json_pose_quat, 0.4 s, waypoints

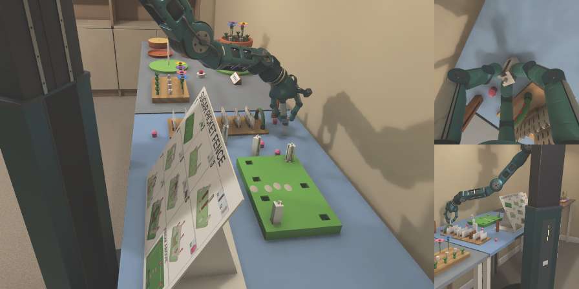R 444 448 62, 22 15 -97, -82 -51 -26, 18, tips 0 -17 152, 15 9 152, -16 9 152. Base. Camera 504 -611 559, -24 83 -51, 95 30 5
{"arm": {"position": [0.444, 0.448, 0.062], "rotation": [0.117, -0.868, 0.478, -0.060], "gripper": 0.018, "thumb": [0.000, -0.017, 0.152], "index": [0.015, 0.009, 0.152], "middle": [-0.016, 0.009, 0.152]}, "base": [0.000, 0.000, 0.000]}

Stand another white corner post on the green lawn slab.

{"arm": {"position": [0.446, 0.441, 0.073], "rotation": [0.113, -0.861, 0.492, -0.062], "gripper": 0.002, "thumb": [0.000, -0.008, 0.149], "index": [0.006, 0.003, 0.148], "middle": [-0.005, 0.003, 0.147]}}
